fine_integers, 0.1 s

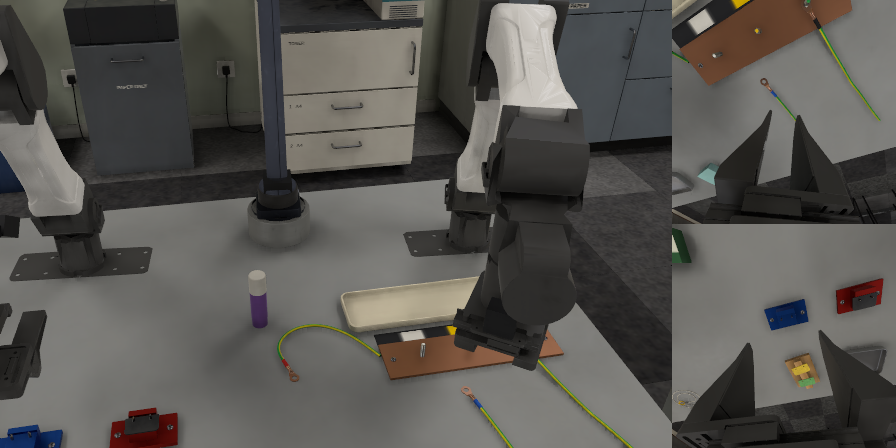R 399 -296 115, -4 2 -100, -3 100 2, 75. L 395 234 99, -2 0 -100, 53 85 -1, 27. Camera 907 -19 594, -84 10 -54, 12 99 1
39886,-29626,11506,455,-31059,-254,7500,39461,23436,9923,-8631,-30016,90,2750

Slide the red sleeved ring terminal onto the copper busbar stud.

39884,-29629,11506,454,-31059,-254,7500,39394,21085,9598,-12268,-28651,231,2750
